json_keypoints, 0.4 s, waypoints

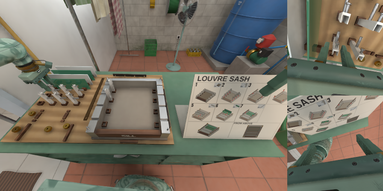R 402 -363 1058, -1 -1 -100, -1 -100 1, 110. L 539 582 855, 1 1 -100, -100 -8 -1, 32. Base. Head 5 50. Camera 198 7 1245, 64 6 -77, 9 -100 0
{"right": {"points": [402.3, -362.6, 1178.3, 402.0, -298.4, 1057.8, 401.1, -428.4, 1058.7]}, "left": {"points": [538.4, 581.0, 975.4, 513.7, 579.5, 855.2, 565.2, 583.7, 855.6]}, "base": [0.0, 0.0, 0.000], "head": [0.094, 0.871]}

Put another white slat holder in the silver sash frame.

{"right": {"points": [402.3, -362.5, 1178.3, 401.9, -298.3, 1057.8, 401.0, -428.3, 1058.7]}, "left": {"points": [537.8, 580.9, 974.9, 525.6, 580.5, 854.8, 552.0, 582.6, 855.0]}, "base": [0.2, -0.2, 0.000]}
